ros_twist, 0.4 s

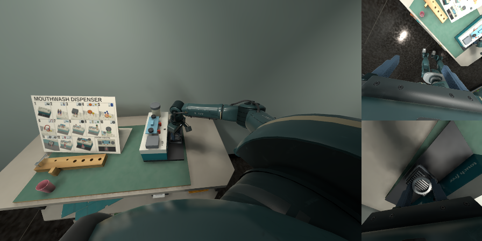R 504 -298 70, 9 2 -100, -38 93 -2, 46. L 392 278 620, 0 0 -100, 0 -100 0, 110. Base. Head -35 42. Camera 98 -48 618, 61 -43 -67, -57 -82 0

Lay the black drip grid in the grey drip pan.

right_twist: {linear: {x: 0.009, y: 0.002, z: -0.011}, angular: {x: -0.04, y: 0.23, z: 0.00}}
right_gripper: {position: 0.036}
left_twist: {linear: {x: 0.000, y: 0.000, z: 0.000}, angular: {x: 0.00, y: 0.00, z: 0.00}}
left_gripper: {position: 0.110}
cmd_vel: {linear: {x: 0.000, y: 0.000}, angular: {z: 0.000}}
head: {pan: 0.00, tilt: 0.00}
